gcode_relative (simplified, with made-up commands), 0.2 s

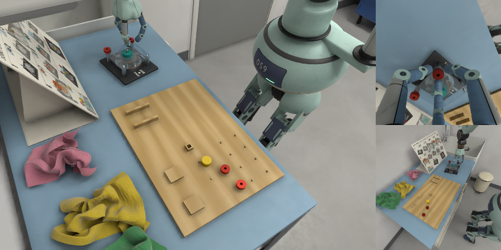R 445 -305 66, 0 0 -100, -37 93 0, 29, tips 0 -22 146, 20 11 147, -19 11 147. Base. Camera 739 479 606, -38 -52 -77, -85 53 6

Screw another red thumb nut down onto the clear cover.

G91 G1 X0.0 Y0.0 Z0.0 A0.0 B0.0 C2.1 S29.4
